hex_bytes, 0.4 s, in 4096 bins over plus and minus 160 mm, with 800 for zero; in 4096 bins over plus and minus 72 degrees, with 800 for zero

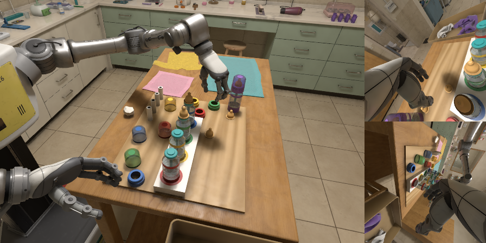R -158 447 275, 88 42 -20, 14 16 98, 78, tips 11 4 134, 25 98 136, 6 98 135, -11 99 131. L 120 449 700, 6 99 9, -68 -2 73, 49, tips 13 -18 134, 26 -83 135, 6 -84 135, -11 -43 71. Base. Camera 1499, 1 64 77, 100 -2 0

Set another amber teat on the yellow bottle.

8008008008008008004058008008008008008008008008008008008003CC7859647D078C69A854800800800800800800800800800800800800800800800
